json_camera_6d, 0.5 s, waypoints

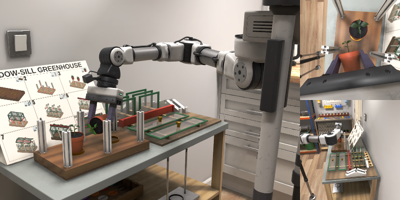R -161 80 1074, -17 98 -10, -90 -11 42, 56. Base. Camera 446, 1 -97 -25
{"arm": {"position": [-0.161, 0.080, 1.074], "rotation": [-0.396, -0.164, -0.903, -0.902, -0.113, 0.416], "gripper": 0.056}, "base": [0.000, 0.000, 0.000]}

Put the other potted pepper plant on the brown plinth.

{"arm": {"position": [-0.160, 0.032, 1.065], "rotation": [-0.396, -0.165, -0.903, -0.902, -0.112, 0.416], "gripper": 0.046}, "base": [0.000, 0.000, 0.000]}
